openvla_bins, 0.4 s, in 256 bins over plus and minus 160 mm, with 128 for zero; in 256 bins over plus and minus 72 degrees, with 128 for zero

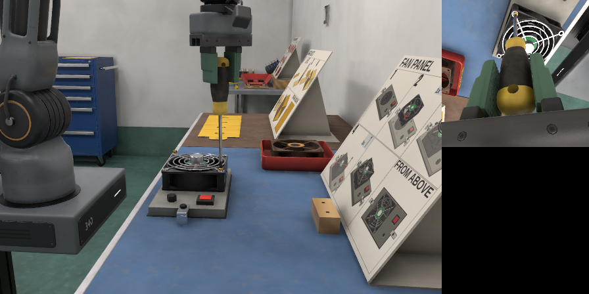R 0 -126 714, 0 97 25, -88 12 -46, 31. Base. Camera 288, 1 -97 -25

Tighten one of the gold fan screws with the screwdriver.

128 128 128 128 168 139 59 128 128 128
